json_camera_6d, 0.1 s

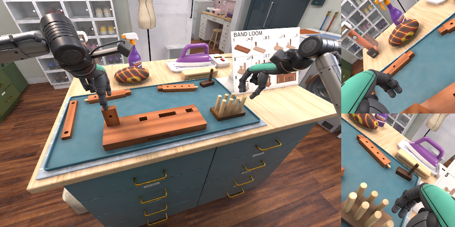R 290 -80 562, -11 75 65, -38 -63 67, 31, tips 15 23 124, 24 70 126, 6 69 125, -10 40 66, -21 39 60. L -202 -46 465, -1 77 64, 28 62 -73, 60, tips 15 -9 125, 23 -84 125, 6 -84 125, -10 -40 66, -22 -39 60. Base. Head -4 33. Camera 415, 1 -76 -65
{"right": {"position": [0.290, -0.080, 0.562], "rotation": [-0.919, 0.170, -0.354, -0.378, -0.634, 0.675], "gripper": 0.031, "thumb": [0.015, 0.023, 0.124], "index": [0.024, 0.070, 0.126], "middle": [0.006, 0.069, 0.125], "ring": [-0.010, 0.040, 0.066], "little": [-0.021, 0.039, 0.060]}, "left": {"position": [-0.202, -0.046, 0.465], "rotation": [0.959, -0.177, 0.222, 0.284, 0.617, -0.734], "gripper": 0.060, "thumb": [0.015, -0.009, 0.125], "index": [0.023, -0.084, 0.125], "middle": [0.006, -0.084, 0.125], "ring": [-0.010, -0.040, 0.066], "little": [-0.022, -0.039, 0.060]}, "base": [0.000, 0.000, 0.000], "head": [-0.067, 0.577]}

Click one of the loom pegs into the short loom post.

{"right": {"position": [0.289, -0.076, 0.566], "rotation": [-0.919, 0.173, -0.353, -0.378, -0.640, 0.670], "gripper": 0.023, "thumb": [0.015, 0.029, 0.124], "index": [0.024, 0.065, 0.126], "middle": [0.006, 0.064, 0.125], "ring": [-0.009, 0.040, 0.066], "little": [-0.021, 0.039, 0.060]}, "left": {"position": [-0.203, -0.041, 0.470], "rotation": [0.959, -0.179, 0.221, 0.284, 0.623, -0.729], "gripper": 0.052, "thumb": [0.015, -0.014, 0.124], "index": [0.023, -0.079, 0.125], "middle": [0.006, -0.079, 0.125], "ring": [-0.010, -0.040, 0.066], "little": [-0.021, -0.039, 0.060]}, "base": [0.000, 0.000, 0.000], "head": [-0.067, 0.577]}
